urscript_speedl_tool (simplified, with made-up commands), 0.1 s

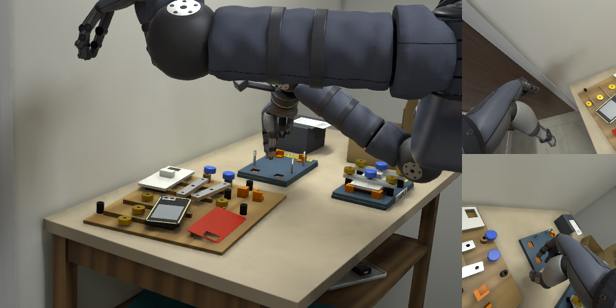R 115 488 1658, 0 100 0, -11 0 99, 18, tips 15 24 124, 16 70 125, 6 43 74, -10 40 66, -21 39 59. L -164 221 1255, 0 100 0, 95 0 -30, 96, tips 15 12 123, 21 -106 124, 4 -106 125, -13 -107 122, -28 -104 102. Base. Camera 578, 2 29 96, 100 -6 0

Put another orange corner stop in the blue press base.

right: speedl(in_tool([0.080, -0.142, 0.014, -0.01, 0.02, 0.73]), a=5)
right: rq_move(208)
right: set_thumb([0.000, 0.000, 0.000])
right: set_index([0.000, 0.000, 0.000])
right: set_middle([0.000, 0.000, 0.000])
right: set_ring([0.000, 0.000, 0.000])
right: set_little([0.000, 0.000, 0.000])
left: speedl(in_tool([0.000, 0.000, 0.000, 0.00, 0.00, 0.00]), a=5)
left: rq_move(0)
left: set_thumb([0.000, 0.000, 0.000])
left: set_index([0.000, 0.000, 0.000])
left: set_middle([0.000, 0.000, 0.000])
left: set_ring([0.000, 0.000, 0.000])
left: set_little([0.000, 0.000, 0.000])
set_base([0.000, 0.000, 0.00])
